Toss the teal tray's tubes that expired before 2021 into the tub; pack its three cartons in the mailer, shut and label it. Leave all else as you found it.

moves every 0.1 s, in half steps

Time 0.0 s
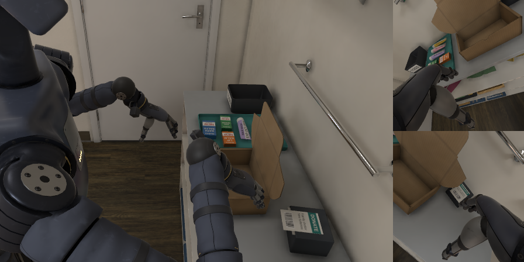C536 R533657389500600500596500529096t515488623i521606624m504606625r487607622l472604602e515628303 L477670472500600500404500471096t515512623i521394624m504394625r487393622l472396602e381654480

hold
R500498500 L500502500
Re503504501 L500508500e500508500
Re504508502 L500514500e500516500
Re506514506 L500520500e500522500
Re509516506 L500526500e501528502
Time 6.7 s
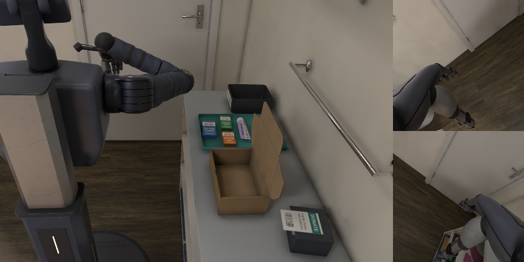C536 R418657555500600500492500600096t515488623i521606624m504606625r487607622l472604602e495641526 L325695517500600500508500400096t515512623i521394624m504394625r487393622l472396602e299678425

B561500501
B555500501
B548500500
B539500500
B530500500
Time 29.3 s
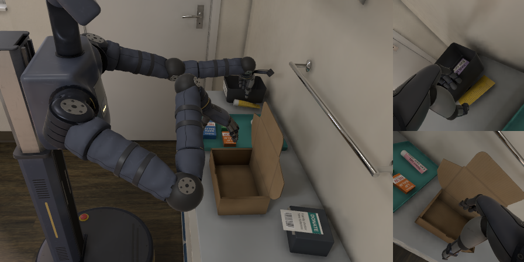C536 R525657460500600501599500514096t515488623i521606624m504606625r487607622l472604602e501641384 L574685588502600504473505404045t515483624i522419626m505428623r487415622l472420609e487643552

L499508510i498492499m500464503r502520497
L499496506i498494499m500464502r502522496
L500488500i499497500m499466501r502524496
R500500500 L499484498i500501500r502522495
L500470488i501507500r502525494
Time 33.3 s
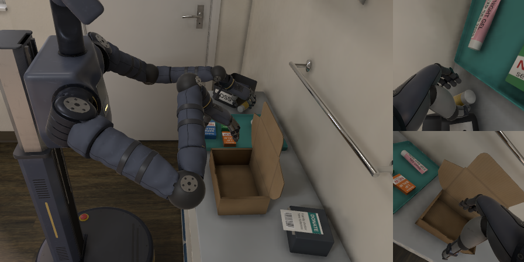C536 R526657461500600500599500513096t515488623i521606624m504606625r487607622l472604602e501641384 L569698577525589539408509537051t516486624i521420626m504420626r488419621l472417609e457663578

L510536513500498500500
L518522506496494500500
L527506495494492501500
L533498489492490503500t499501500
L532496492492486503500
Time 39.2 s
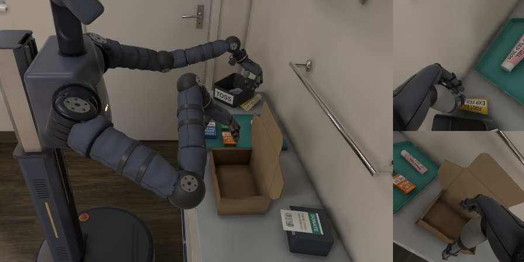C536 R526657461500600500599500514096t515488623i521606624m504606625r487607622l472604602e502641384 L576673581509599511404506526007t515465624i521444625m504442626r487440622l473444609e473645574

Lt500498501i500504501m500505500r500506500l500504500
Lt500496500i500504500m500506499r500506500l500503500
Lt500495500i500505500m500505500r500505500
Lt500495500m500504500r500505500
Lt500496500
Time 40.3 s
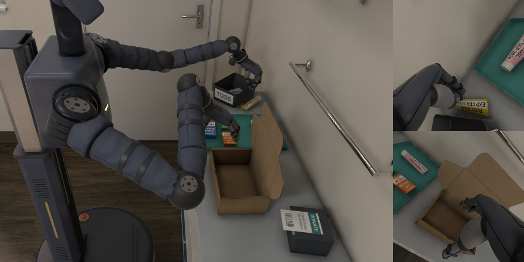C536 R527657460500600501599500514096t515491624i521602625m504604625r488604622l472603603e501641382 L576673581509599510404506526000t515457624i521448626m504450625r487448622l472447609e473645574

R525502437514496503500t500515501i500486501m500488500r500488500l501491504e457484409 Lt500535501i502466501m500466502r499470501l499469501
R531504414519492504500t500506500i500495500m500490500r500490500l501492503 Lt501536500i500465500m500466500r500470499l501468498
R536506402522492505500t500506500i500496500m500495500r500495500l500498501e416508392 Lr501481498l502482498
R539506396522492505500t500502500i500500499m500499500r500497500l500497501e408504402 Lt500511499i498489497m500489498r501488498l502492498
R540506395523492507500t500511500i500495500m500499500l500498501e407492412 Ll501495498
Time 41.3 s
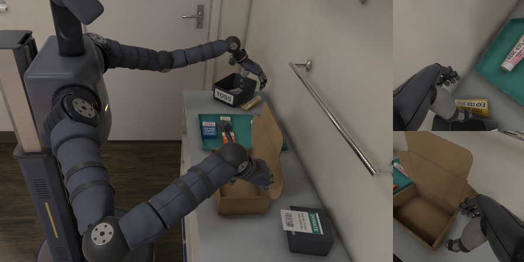C536 R546660411488592538596501529068t515506624i521588625m504589625r488589622l473591609e464634341 L576673581509599511404506526072t515497625i521410625m504410625r487409621l472408608e473645574

R532504419518494503500
R524504440514496503500 Ll500499500
R514504465508496502500
R504502488503498501500
hold
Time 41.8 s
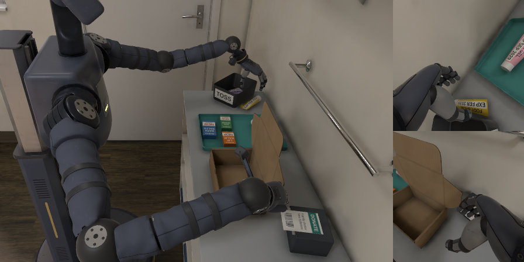C536 R551660397484586548595499533068t515506624i521588625m504588625r488589622l473591609e462634340 L576673581509599511404506526072t515497625i521410625m504410625r487409621l472407608e473645574

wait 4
L498500501
hold
hold
hold
L497498502
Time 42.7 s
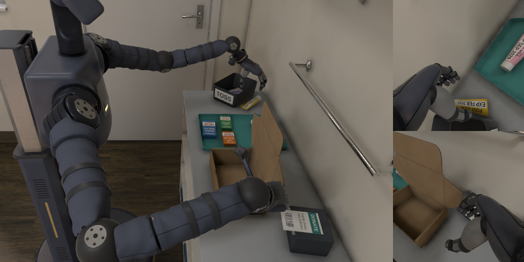C536 R551661397484587547595500532068t515506624i521588625m504588625r488589622l473591609e462634340 L576673581509599511404506526072t515497625i521410625m504410625r487409621l472408608e473645574

L493498504 B502500499
R498498497 L490500504 B504500497
R499500494500502500500 L488502503500498500500 B505500495
R497502492 L483502503 B507500493
R495500492 L477500505 B509500492
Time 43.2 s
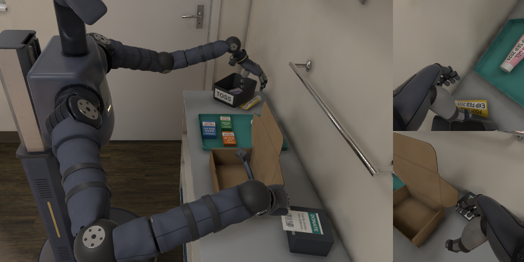C536 R552660394485587548595500530068t515506624i521588625m504588625r488589622l473591609e462634339 L576673580509599511404506527072t515497625i521410625m504410625r487409621l472408608e474647576

R496500493 L473498510500498500500 B510500491
R498500497500502500500 L467500516 B511500490
R498500497 L462500519500496500500 B512500489
R497500495 L460500518 B514500488
R499500494 L456500520498496501500 B515500488
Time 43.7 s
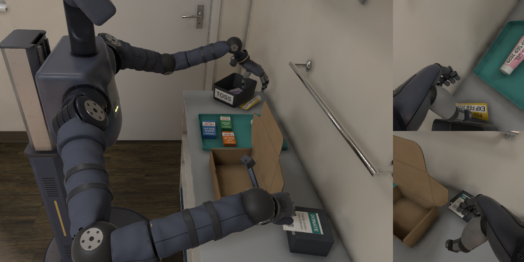C536 R555660387488587549597499525068t515506624i521588625m504588625r488589622l473591609e462633337 L578672578509599511404506528072t515497625i521410625m504410625r487409621l472408608e476651581

R500500496 L453500522498496501500 B515500487
R498500497 L451502524500496500500 B515500486
R496498498500502500500 L449500525500494500500 B516500486
L449500527 B517500486
L448500530499496503500 B517500486
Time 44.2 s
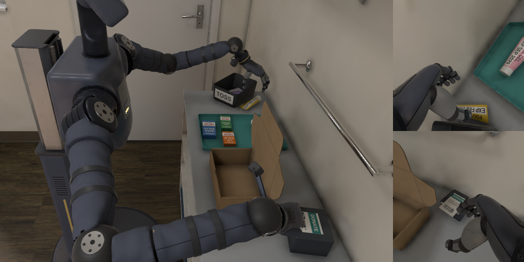C536 R559660380491587549598500520068t515506624i521588625m504588625r488589622l473591609e463632335 L578673577509599510404506529072t515497625i521410625m504410625r487409621l472408608e477653587

L449502527501494502500 B516500486
R499500498 L449500527500494500500 B515500486
L449498527500494500500 B515500487
R498498501 L451498528 B515500488
R502500503 L455502526498496501500 B514500489
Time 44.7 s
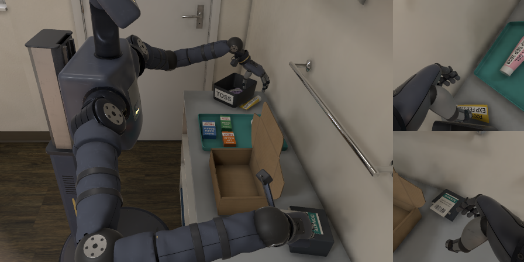C536 R563660374493587550599500515068t515506624i521588625m504588625r488589622l473591609e464632333 L579673578509599511404506529072t515497625i521410625m504410625r487409621l472408608e478652593

R505500504500498500500 L459502525498494501500 B512500489
R502500503 L463500523 B511500490
R500500504 L465498519500496500500 B510500492
R503500505 L469498519500496500500 B508500493
R504500507500498500500 L474500519 B506500495
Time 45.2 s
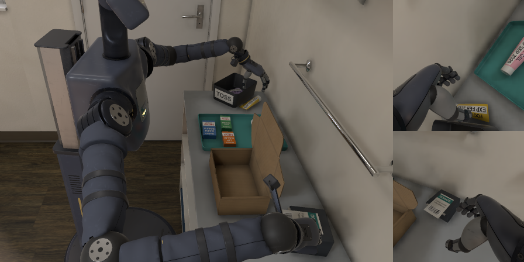C536 R566661370494586550599500512068t515506624i521588625m504588625r488589622l473591609e467633332 L578673578509599510404506528072t515497625i521410625m504410625r487409621l472408608e476648597

R503498505 L479500515501498502500 B505500496
R503498505 L484500512 B503500498
R506500506 L491500508500498500500
R504500507500498500500 L493500507
R503500508 L493498507500498500500
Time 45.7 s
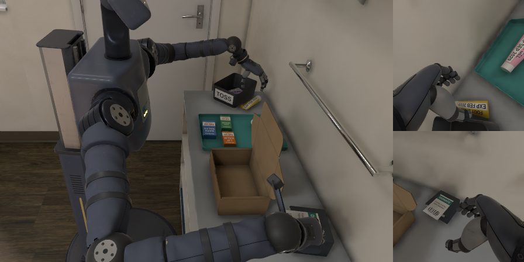C536 R567660371494586550599500513068t515506624i521588625m504588625r488589622l473591609e469634332 L577673580509599511404506527072t515497625i521410625m504410625r487409621l472408608e475646599

R502500503
hold
hold
hold
L508506509496512505500
L516512518492524510500
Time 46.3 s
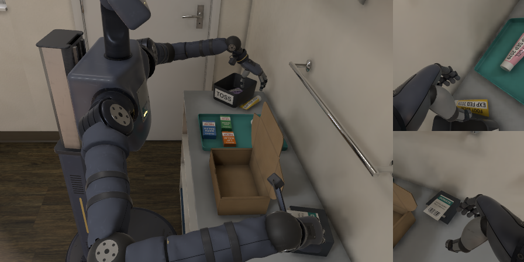C536 R568660371494586550599500514068t515506624i521588625m504588625r488589622l473591609e469635333 L577673581508599510405504530072t515497625i521410625m504410625r487409621l472408608e475645599

L525516525489534512500
L529520527487540513500
L529520527487540513500
L528518525487540513500
L523516521489534512500
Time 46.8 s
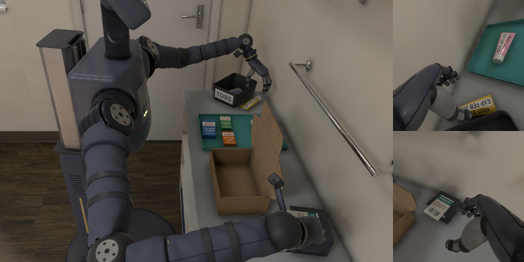C536 R568660371494587550599500513068t515506624i521588625m504588625r488589622l473591609e469635333 L583678588496600496421499561072t515497625i521410625m504410625r487409621l472408608e493647591

L518512514491526508500
L510506508498516504500
L502502503
hold
L498500501500498500500
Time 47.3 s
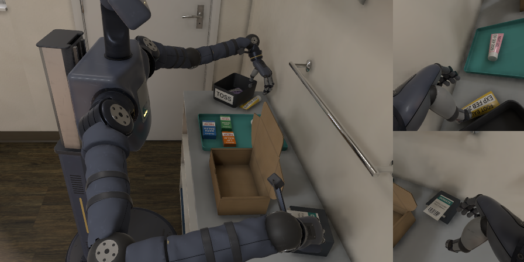C536 R568660371494586550599500513068t515506624i521588625m504588625r488589622l473591609e469635333 L586680590492599494429499571072t515497625i521410625m504410625r487409621l472408608e503645586

hold
L501504502
L501524506
L503546508
L504562510
